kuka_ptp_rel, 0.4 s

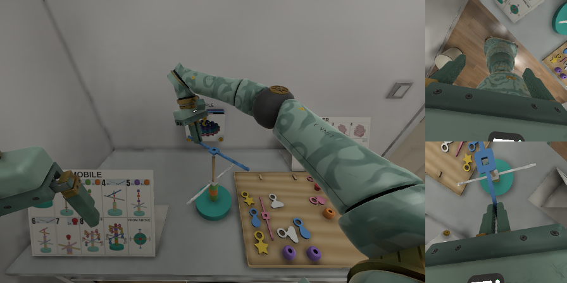R joints 105 18 -94 50 -134 141 138, 567 -201 313, -25 -9 -96, -34 94 0, 6. L joints 142 36 -106 123 158 -98 109, 326 125 398, 0 0 -100, 0 -100 0, 110. Torso joints 361. Base. Head -27 34. Camera 137 -40 616, 73 -38 -57, -46 -89 0

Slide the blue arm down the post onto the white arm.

R: PTP_REL {A1 -2.18, A2 0.11, A3 1.09, A4 0.57, A5 -0.22, A6 -2.08, A7 1.96}
R: GRIP(0.0)
L: PTP_REL {A1 -0.03, A2 0.16, A3 -0.03, A4 0.04, A5 -0.04, A6 -0.04, A7 -0.07}
